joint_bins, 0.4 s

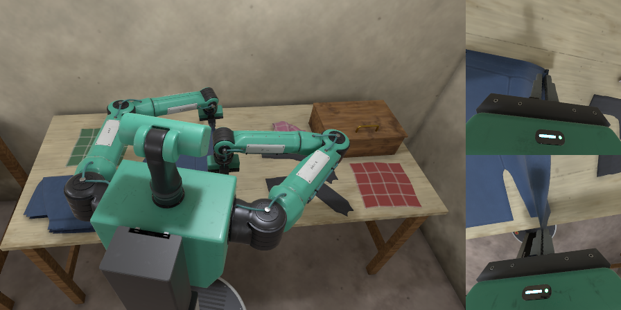R joints 88 33 -83 138 -87 95 -90, 345 -89 223, -1 0 -100, 27 -96 0, 2. L joints 84 13 -94 66 -105 73 -107, 758 39 117, 26 -1 -96, 28 -96 8, 7. Torso joints 631. Base. Camera -379 -211 1169, 67 8 -74, 16 -99 3

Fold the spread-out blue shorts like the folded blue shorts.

129 123 129 127 130 129 132 0 128 130 129 130 129 128 128 18 128 128 128 128
